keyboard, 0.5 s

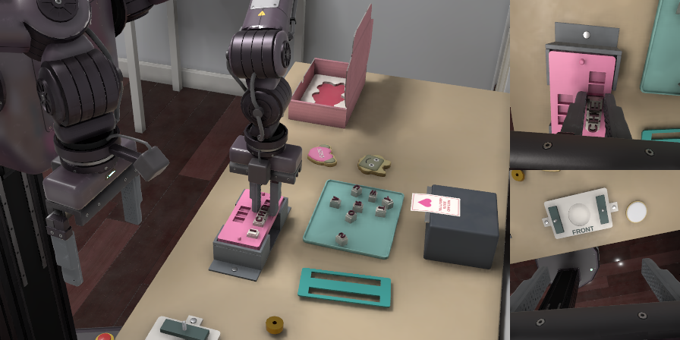R -179 544 629, 0 100 0, -43 0 -90, 110. L 18 733 944, 0 100 0, 95 0 -32, 21. Base. Camera 795, 0 57 82, 100 0 0

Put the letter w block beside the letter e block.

L> d1 r16 z6
